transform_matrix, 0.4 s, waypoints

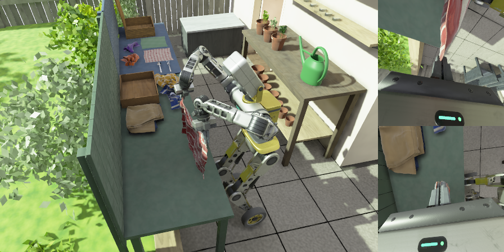R 397 -207 1134, 1 -37 -93, -100 -1 0, 2. L 398 203 1135, 0 37 -93, -100 0 -1, 2. Base. Camera 769 1112 2112, -22 -71 -66, -95 32 -3
right matrix: 0.005 -1.000 0.005 0.397 -0.927 -0.006 -0.375 -0.207 0.375 -0.003 -0.927 1.134; gripper: 0.002
left matrix: 0.004 -1.000 0.004 0.398 -0.927 -0.002 0.375 0.203 -0.375 -0.005 -0.927 1.135; gripper: 0.002
base: 0.000 0.000 0.000

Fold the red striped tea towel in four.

right matrix: 0.006 -1.000 0.005 0.401 -0.927 -0.007 -0.375 -0.208 0.375 -0.002 -0.927 1.126; gripper: 0.000
left matrix: 0.003 -1.000 0.003 0.401 -0.927 -0.001 0.375 0.204 -0.375 -0.004 -0.927 1.127; gripper: 0.000
